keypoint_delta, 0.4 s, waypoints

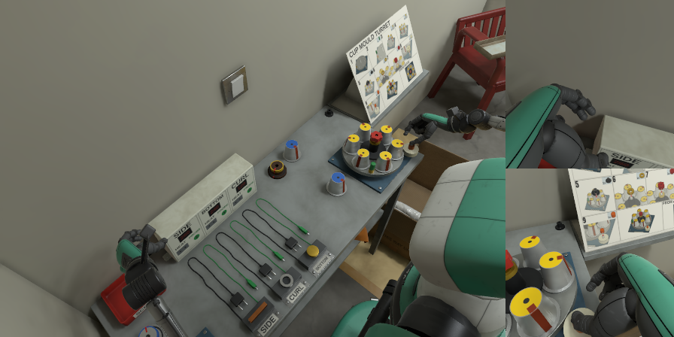R 466 925 836, -61 78 -12, -19 0 98, 20, tips 20 23 124, 15 72 125, 7 43 74, -10 40 66, -21 39 60. L -332 754 398, 17 71 69, 97 1 -25, 54, tips 15 -12 125, 24 -81 126, 7 -81 125, -10 -40 66, -22 -39 59. Base. Camera 1000, -8 78 62, 100 10 0

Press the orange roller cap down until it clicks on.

R498518500502501496500501505t491500500i500500501m500500499r500500499l500500500 L500501502499499500499499500t500501500i500500500r500500500l500500499 B500500500
